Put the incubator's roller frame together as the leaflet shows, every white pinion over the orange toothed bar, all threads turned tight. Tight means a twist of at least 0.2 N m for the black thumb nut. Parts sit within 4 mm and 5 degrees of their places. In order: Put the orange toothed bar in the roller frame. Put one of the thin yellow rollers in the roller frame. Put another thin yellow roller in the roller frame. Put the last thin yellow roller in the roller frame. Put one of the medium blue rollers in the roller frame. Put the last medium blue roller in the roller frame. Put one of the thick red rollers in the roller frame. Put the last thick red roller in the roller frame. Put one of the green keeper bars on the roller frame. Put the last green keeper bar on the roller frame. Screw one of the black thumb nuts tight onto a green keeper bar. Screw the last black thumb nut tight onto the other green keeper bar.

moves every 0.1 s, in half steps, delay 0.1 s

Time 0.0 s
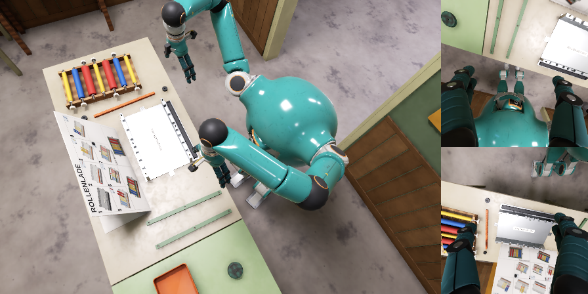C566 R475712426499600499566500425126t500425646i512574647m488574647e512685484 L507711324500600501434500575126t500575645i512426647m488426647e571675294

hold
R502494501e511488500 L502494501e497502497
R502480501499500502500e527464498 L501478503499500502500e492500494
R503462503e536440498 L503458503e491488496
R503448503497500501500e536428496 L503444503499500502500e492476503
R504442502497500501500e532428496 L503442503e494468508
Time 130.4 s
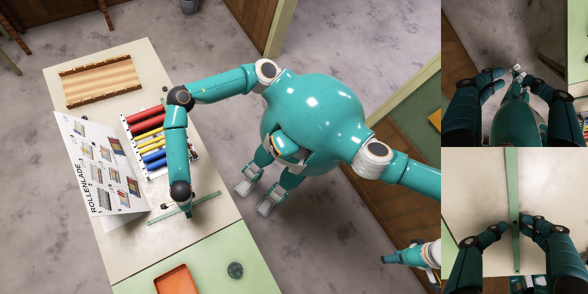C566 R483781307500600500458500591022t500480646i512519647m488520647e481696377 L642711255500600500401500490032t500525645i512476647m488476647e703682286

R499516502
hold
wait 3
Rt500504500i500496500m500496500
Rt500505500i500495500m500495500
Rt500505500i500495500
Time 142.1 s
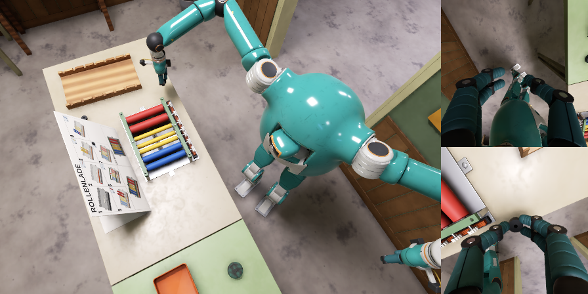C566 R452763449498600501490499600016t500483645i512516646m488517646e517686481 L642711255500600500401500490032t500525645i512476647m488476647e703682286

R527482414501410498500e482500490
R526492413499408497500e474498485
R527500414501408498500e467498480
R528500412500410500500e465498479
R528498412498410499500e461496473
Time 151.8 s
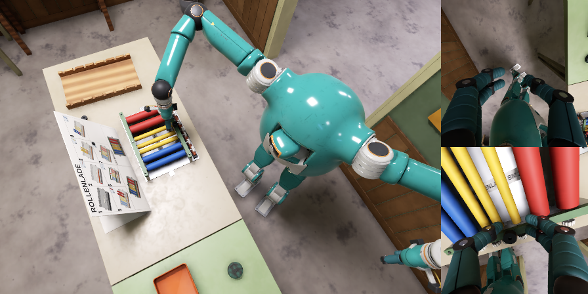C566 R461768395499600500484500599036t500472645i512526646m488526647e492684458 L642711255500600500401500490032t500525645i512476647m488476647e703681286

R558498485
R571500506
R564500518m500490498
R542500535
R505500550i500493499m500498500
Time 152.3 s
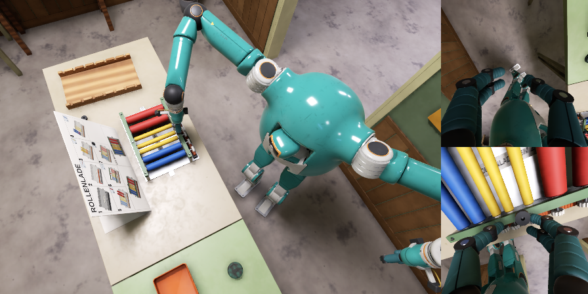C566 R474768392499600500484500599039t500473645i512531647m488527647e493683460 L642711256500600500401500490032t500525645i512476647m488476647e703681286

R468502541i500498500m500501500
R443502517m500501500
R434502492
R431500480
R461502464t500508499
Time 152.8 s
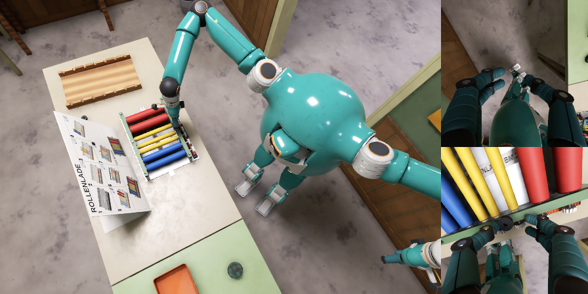C566 R466768398499600499484500599042t500467646i512526647m488526646e495683462 L642711255500600500401500490032t500525645i512476647m488476647e703681286

R493500449t500503500
R505498461t500501500
Rt500499500
R501500498
hold
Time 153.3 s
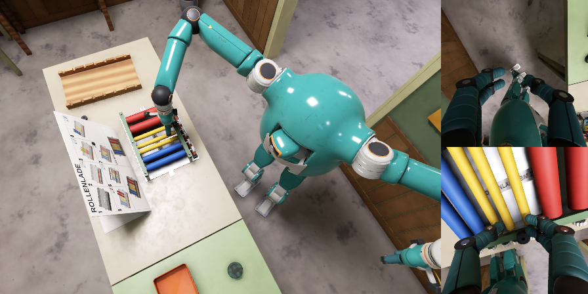C566 R462768390499600500484500599035t500473646i512526647m488526646e489684455 L642711255500600500401500490032t500525645i512476647m488476647e703681286

R504500500
R529500499
R555500499
R571500506
R567498517m500490499
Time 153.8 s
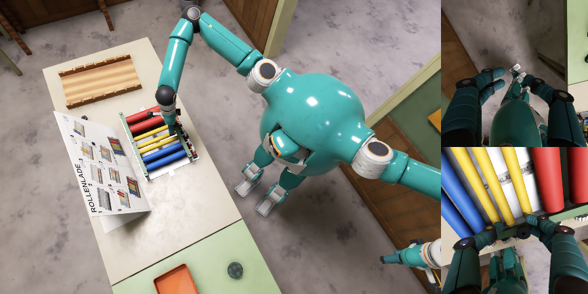C566 R467768390499600500484500599040t500473646i512526647m488534648e490684457 L641711255500600500401500490032t500525645i512476647m488476647e703681286

R544500536
R505500550i500493499m500498500
R468502541i500498499
R443502517m500501500
R434502492
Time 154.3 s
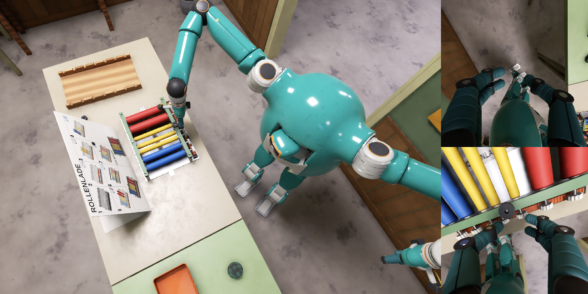C566 R473768399499600500484500599035t500473646i512526647m488525647e498683465 L642711255500600500401500490032t500525645i512476647m488476647e703681286

R431500480t500504499i500501500
R461502464t500508499
R497500449t500503500
R534498460t500501500
R557498483
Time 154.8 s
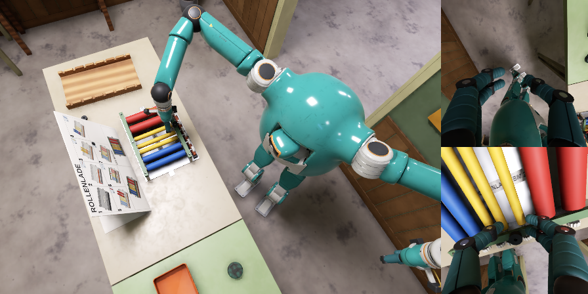C566 R462769392500600500484500599035t500473645i512526646m488526647e490684457 L642711256500600500401500490032t500525645i512476647m488476647e703681286

R569500505
R566498519m500490498
R543500537i500493499m500493499
R505500550i500493499m500498500
R469502539i500498500
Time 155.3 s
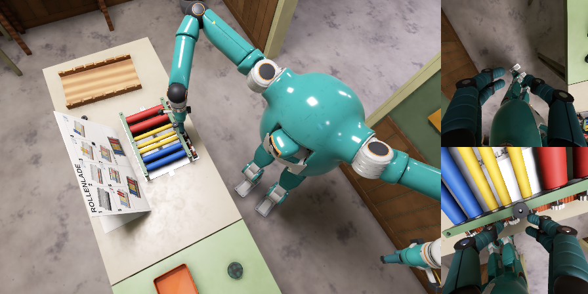C566 R475768394499600500484500599036t500473645i512528647m488526646e495683462 L642711255500600500401500490032t500525645i512476647m488476647e703681286

R444502515m500501500
R434500492
R432500482
R461502464t500507499
R497500449
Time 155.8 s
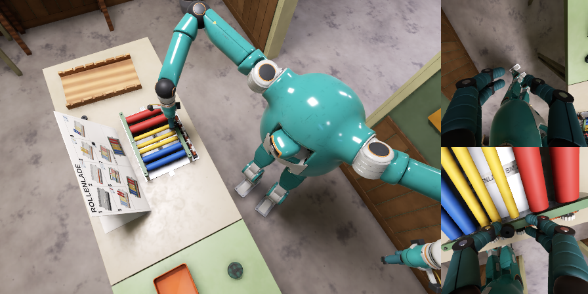C566 R463768397499600500484500599037t500471646i512526646m488526646e494683461 L642711255500600500401500490032t500525645i512476647m488476647e703681286

R534498460t500501500
R554498486
R542500513t500499500
R517500527m500490499
R503500523m500491499
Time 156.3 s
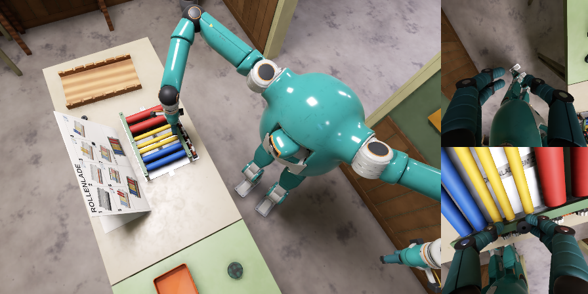C566 R468768391499600500484500599038t500473646i512526647m488532647e491684458 L642711255500600500401500490032t500525645i512476647m488476647e703681286

Rm500497500
Rm500501500
Rm500502500
hold
hold
R498500499500502500500t500505500i500495500m500495500
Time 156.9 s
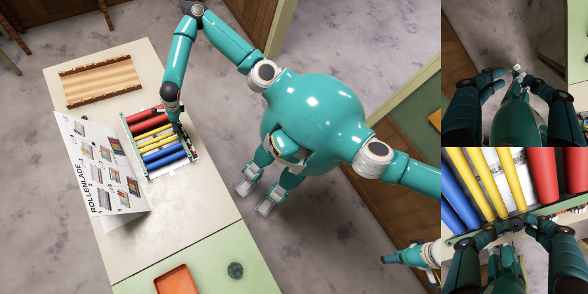C566 R469768394499600500484500599036t500473646i512526647m488526647e493683460 L642711255500600500401500490032t500525645i512476647m488476647e703681286

hold
R500500500500504500500t500505500i500495500m500495500
R502500501500504500500t500505500i500495500m500495500
R500500500500506500500t500505500i500495500m500495500
R500500500500510500500t500505500i500495500m500495500
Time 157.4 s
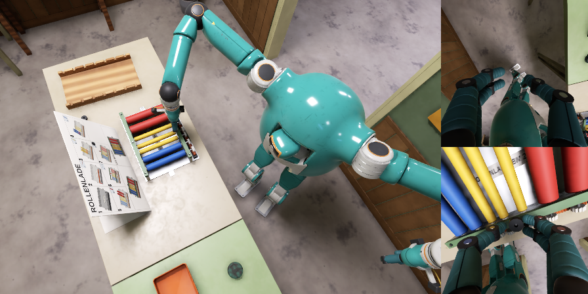C566 R469768394499600500487500599025t500478646i512521647m488521647e493683460 L642711255500600500401500490032t500525645i512476647m488476647e703681286

R500500500500516500500t500505500i500495500m500495500
R500500500500522500500t500501500i500499500m500499500
R500500500500538500500t500511496i500491497m500491497
R498502499500556500500t500521490i500483493m500483493
R498502499500562500500t500529484i500477489m500477489
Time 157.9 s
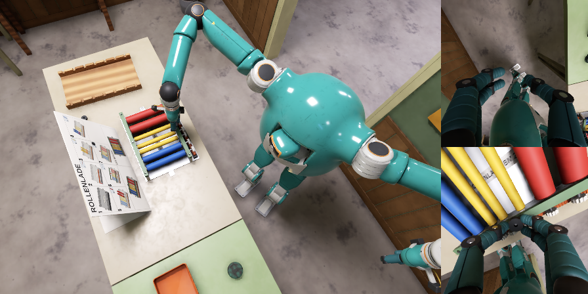C566 R469768394499600500506500600018t500482646i512517647m488517647e493683460 L642711255500600500401500490032t500525645i512476647m488476647e703681286

R500500500500564500500t500527485i500479490m500478490
R503498499500564500500
R503498499500562500500i500481492
R503498499498546499500
R503498499498532499500
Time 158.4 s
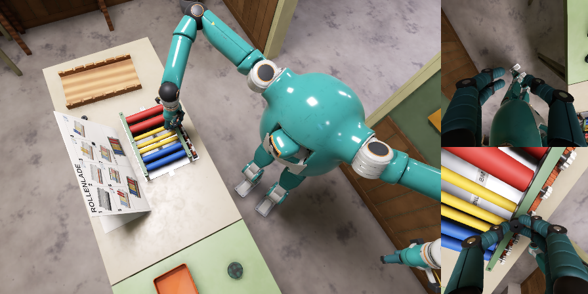C566 R468769394499600500560500580014t500484645i512515646m488517646e493684460 L642711255500600500401500490032t500525645i512476647m488476647e703681286

R503498497500524500500
R501500498500492500500
R501500498500482500500
hold
Rm500477489
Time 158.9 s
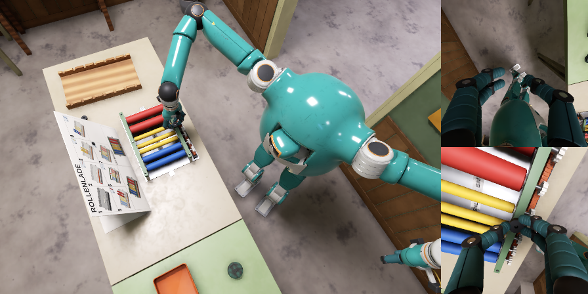C566 R468769394499600500566501575014t500485644i512515646m488517646e493684460 L642711255500600500401500490032t500525645i512476647m488476647e703681286

hold
Rt500515493i500489496m500487495
Rt500501500i500499500m500499500
Rt500499500i500501500m500501500
Rt500498500i500502500m500502500
Rt500497500i500503500m500503500
Rt500495500i500505500m500505500
Rt500494500i500506500
Rt500496500m500502500
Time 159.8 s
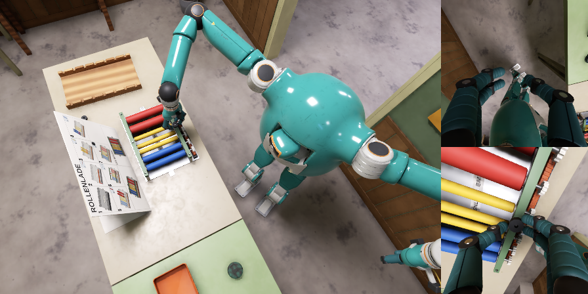C566 R468769394499600500566501575025t500479645i512520646m488522647e493684460 L642711255500600500401500490032t500525645i512476647m488476647e703681286

Ri500502500
hold
hold
Rt500499500
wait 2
R502478501
R502460501
R500456500
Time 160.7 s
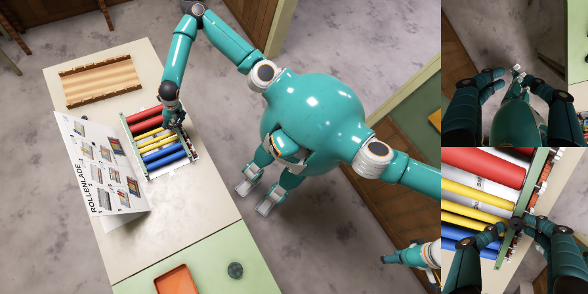C566 R468765394499600500566501575031t500475645i512524646m488524647e493683460 L642711255500600500401500490032t500525645i512476647m488476647e703681286

R500466500
R500482500
R500494500
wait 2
B500499500
B501496500
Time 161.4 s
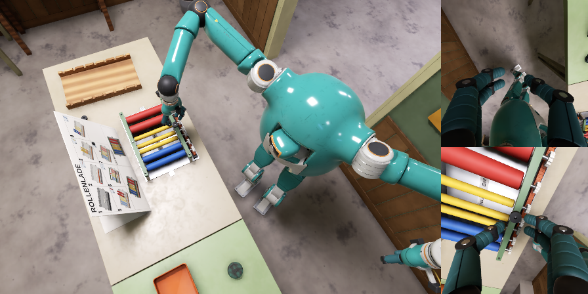C566 R468760394499600500566501575031t500475645i512524646m488524647e495682462 L642711255500600500401500490032t500525645i512476647m488476647e703681286

B502491500
B503487500
B504483500
B505478500
B506474500
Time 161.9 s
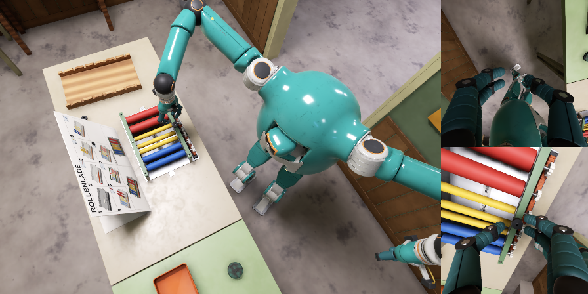C566 R464760397499600500566501575031t500475645i512524646m488524647e491682465 L637711258500600500401500490032t500525645i512476647m488476647e698681288

B507471500
B507469501
B508467501
B508465500
B508463500
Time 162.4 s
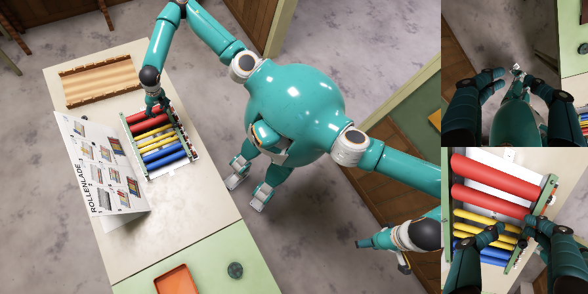C566 R450760405499600500566501575031t500475645i512524646m488524647e476682473 L624711266500600500401500490032t500525645i512476647m488476647e685681297

B509462500
B509462500
B509462500
B509463501
B508464501
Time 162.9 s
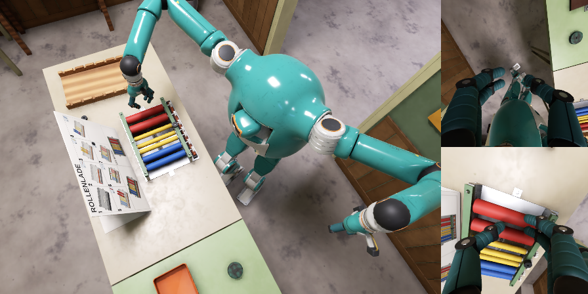C566 R432760416499600500566501575031t500475645i512524646m488524647e459682483 L606711277500600500401500490032t500525645i512476647m488476647e667681308

B508466500
B507468500
B507471500
B506475500
B505478500
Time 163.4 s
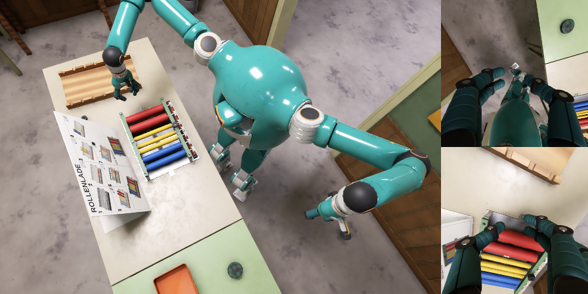C566 R416760425499600500566501575031t500475645i512524646m488524647e443682493 L590711287500600500401500490032t500525645i512476647m488476647e651681317

B504482500
B503486500
B502491500
hold
hold
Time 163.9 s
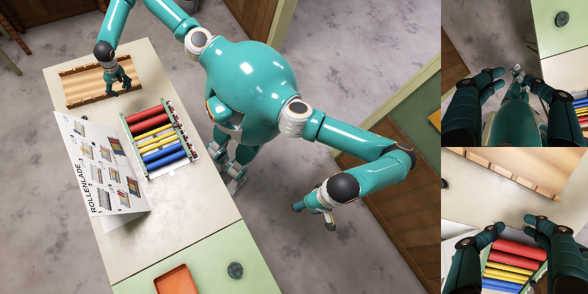C566 R408760430499600500566501575031t500475645i512524646m488524647e435682497 L582711291500600500401500490032t500525645i512476647m488476647e643681322

hold
hold
hold
hold
hold
